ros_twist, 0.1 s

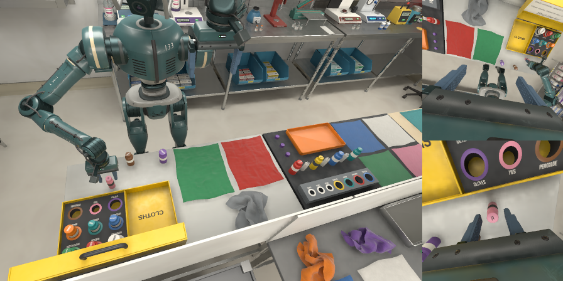R 425 -267 83, 3 -1 -100, 0 -100 1, 49. L 480 115 620, 0 0 -100, 0 -100 0, 110. Base. Camera 962 -88 961, -57 28 -77, 30 95 13

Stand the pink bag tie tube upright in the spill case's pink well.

right_twist: {linear: {x: -0.007, y: 0.002, z: -0.039}, angular: {x: 0.00, y: 0.00, z: 0.00}}
right_gripper: {position: 0.049}
left_twist: {linear: {x: 0.000, y: 0.000, z: 0.000}, angular: {x: 0.00, y: 0.00, z: 0.00}}
left_gripper: {position: 0.110}
cmd_vel: {linear: {x: 0.000, y: 0.000}, angular: {z: 0.00}}
